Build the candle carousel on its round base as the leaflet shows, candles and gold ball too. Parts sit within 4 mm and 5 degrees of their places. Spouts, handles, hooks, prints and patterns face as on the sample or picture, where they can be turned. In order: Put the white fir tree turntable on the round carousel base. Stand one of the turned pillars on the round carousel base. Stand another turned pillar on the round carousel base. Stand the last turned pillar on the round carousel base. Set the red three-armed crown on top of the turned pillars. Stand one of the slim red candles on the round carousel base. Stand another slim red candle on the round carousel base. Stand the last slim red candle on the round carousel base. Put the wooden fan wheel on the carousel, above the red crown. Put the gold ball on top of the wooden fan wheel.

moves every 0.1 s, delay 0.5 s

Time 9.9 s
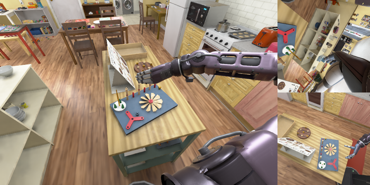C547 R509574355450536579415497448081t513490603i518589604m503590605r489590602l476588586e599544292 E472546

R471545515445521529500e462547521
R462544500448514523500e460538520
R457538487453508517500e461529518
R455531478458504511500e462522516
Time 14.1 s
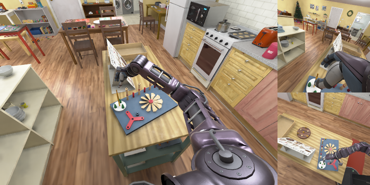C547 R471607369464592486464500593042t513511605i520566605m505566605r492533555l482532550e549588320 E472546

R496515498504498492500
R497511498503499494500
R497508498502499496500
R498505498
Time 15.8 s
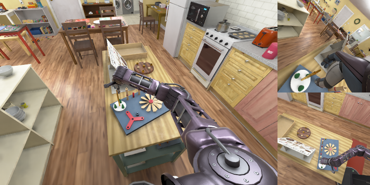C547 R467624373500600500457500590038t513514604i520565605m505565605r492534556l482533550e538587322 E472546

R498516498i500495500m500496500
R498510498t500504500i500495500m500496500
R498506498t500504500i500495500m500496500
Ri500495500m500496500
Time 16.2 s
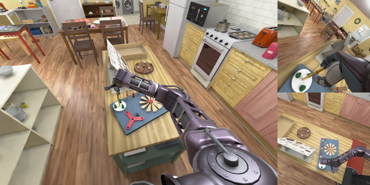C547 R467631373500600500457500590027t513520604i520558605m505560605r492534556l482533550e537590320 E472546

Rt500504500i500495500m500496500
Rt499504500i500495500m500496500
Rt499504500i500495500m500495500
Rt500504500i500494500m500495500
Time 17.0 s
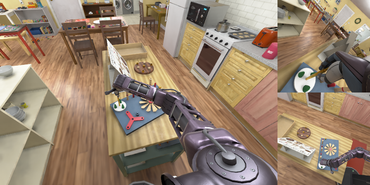C547 R466636372500600500457500590007t512528604i520546606m505549605r492534556l482533550e536592319 E472546

R500499499t501515494i499496498m499497497
R500497499t502513495m500495497r500500497
R500494499t502512496m500493498l501500498
R499492498m500492497r500500498
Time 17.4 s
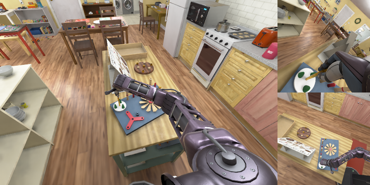C547 R466636373500600500457500590003t512528605i520542606m506546606r492534556l482533550e536592319 E472546

R499491498r500500498l501500498
R499490498
R502488498t502513496r499500498l500500498
R507486497500501500500
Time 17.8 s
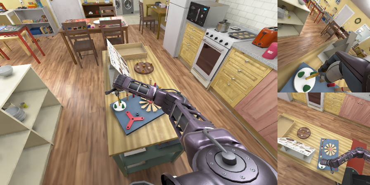C547 R466635373500600500457500590000t512531604i519539604m505547605r492534553l482533548e537592319 E472546

R515485495500502500500i500501500r500500498l500500498
R525485493500503500500
R534486491500504500500e536488501
R544486489500506500500r500501499l500501499e546477501
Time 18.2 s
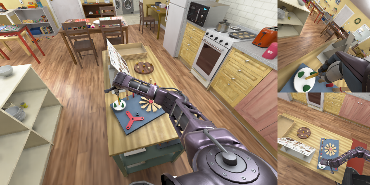C547 R467631372500600500457500590000t512531604i519538604m505547605r492534550l483533545e537591320 E472546

R551486487500508499500e551474497
R553487485499508499500e550479491
R553489485499508500500e548484486
R552489486499509500500r499501499l500501499e546483483
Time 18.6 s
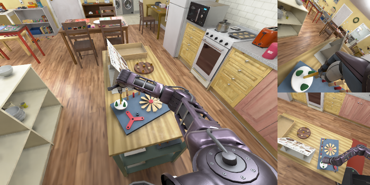C547 R476626370500600500460500592000t512531604i519539604m505547605r492534549l482533544e547588320 E472546

R553490486500509500500
R553490486500508500500
R553490486500508500500
R553490486499507499500
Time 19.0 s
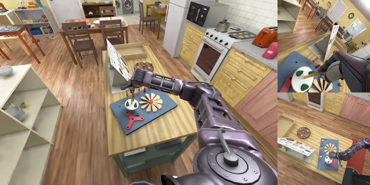C547 R496621366500600500470500595000t512532604i519539604m505547605r492535548l482534543e566580317 E472546

R547491488499506499500
R538492490500505500500t503512496i501502501r500501500
R527494493500504500500
R517496495
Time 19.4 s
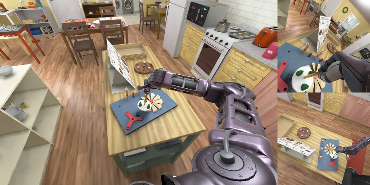C547 R518618360500600500482500598000t512532604i519539604m505547605r491535547l482535543e584572308 E472546

R509498497t501511496i499499499m499491495
hold
hold
hold
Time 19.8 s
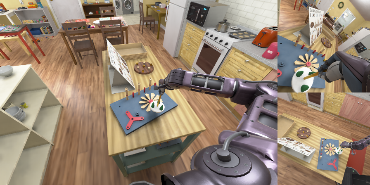C547 R534615357500600500489500599000t513532604i520541605m505548606r491536547l482535543e595562299 E472546

hold
Rt499509496
R499499500
R498499500
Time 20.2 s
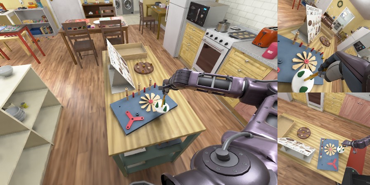C547 R536614356500600500489500599000t514533604i520542605m505547605r491536547l482535543e596560297 E472546

R498499500
hold
hold
hold
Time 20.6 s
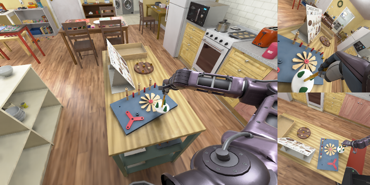C547 R536614356500600500489500599000t513533604i520542605m505547605r491536547l482535543e596560297 E472546

B499499501
B497495502
B495488505
B492482508
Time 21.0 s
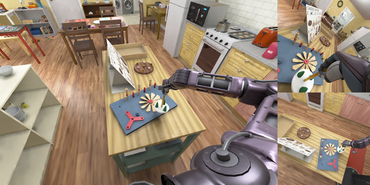C547 R536614356500600500489500599000t513533604i520542605m505547605r491536547l482535543e596560298 E472546

B489476511
B486470513
Rt498509497m500490495 B484465515
B482460517
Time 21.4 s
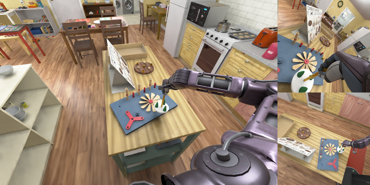C547 R537614356500600500489500599000t513533604i520542605m505547605r491536547l482535543e597560298 E472546

B480456520
B479452522
B478449523
B476445524
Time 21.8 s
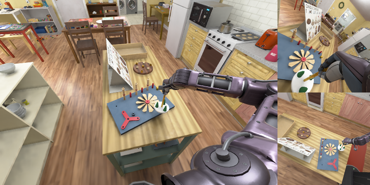C547 R537614356500600500490500599000t513532604i520541605m505547605r491536547l482535543e595560297 E472546

B475444525
B474442526
R499499499 B474440526
B473440526
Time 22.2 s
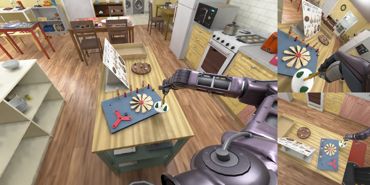C547 R536614356500600500490500599000t512532604i519541605m505547605r491536547l482535543e597560298 E472546

B474441526
B475443525
B475444525
B476447524
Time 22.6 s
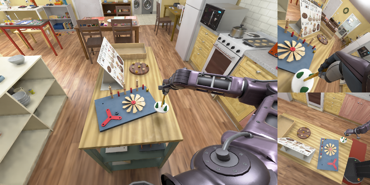C547 R536614356500600500489500599000t512532604i519541605m505547605r491536547l482535543e593560297 E472546

B477449523
B479453520
B481457518
B483462517
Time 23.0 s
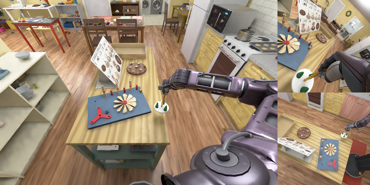C547 R536614356500600500490500599000t512532604i519541605m505547605r491536547l482535543e596560298 E472546

B485467515
B488473512
B490478510
B493484507
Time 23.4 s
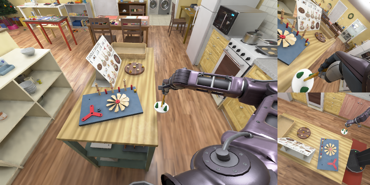C547 R536614356500600500489500599000t512532604i519541605m505547605r491536547l482535543e595560298 E472546

B495490505
B498496502
B499497504
B498494509
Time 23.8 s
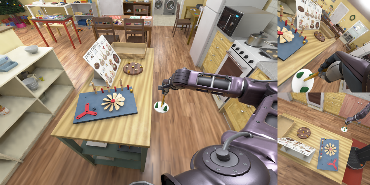C547 R536614356500600500489500599000t512532604i519541605m505547605r491536547l482535543e595560298 E472546

B496489516
B495484523
B494480530
B493475537
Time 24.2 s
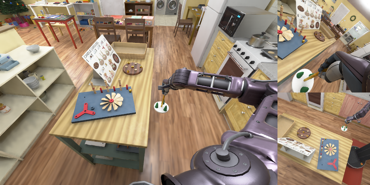C547 R536614356500600500489500599000t512532604i519541605m505547605r491536547l482535543e596560298 E472546

B491471543
B490468548
B490464553
B489460559
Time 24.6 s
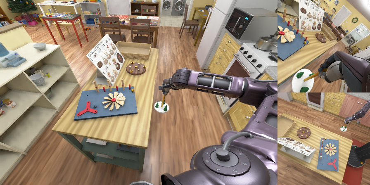C547 R537614357500600500490500599000t512532604i519541604m505547605r491536547l482535543e596560298 E472546

B488457563
B487454568
B487451572
B487449576
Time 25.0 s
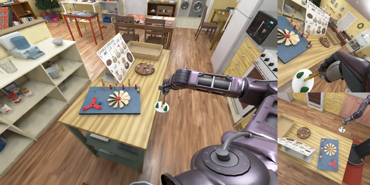C547 R536614357500600500490500599000t512532604i519541604m505547605r491536547l482535543e597560298 E472546

B486447579
B486445581
B486444581
B485442584
